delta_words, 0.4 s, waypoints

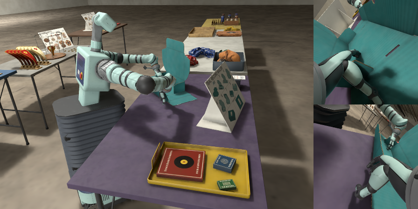R -7 682 1466, -8 100 -4, -19 2 98, 38, tips 13 5 96, 12 74 97, 5 37 63. L -22 700 1866, 2 100 0, -52 2 85, 81, tips 13 31 89, 17 -111 90, 4 -111 91. Base. Camera 698, -3 43 90, 100 6 0

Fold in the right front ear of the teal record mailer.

R right 43 down 1 away 27 tipaway 1 cw 15 tipright 4 open 1t500500500i500500500m500500500 L left 1 down 10 away 1 tipleft 1t501500500i500500500m503510506 B500500500
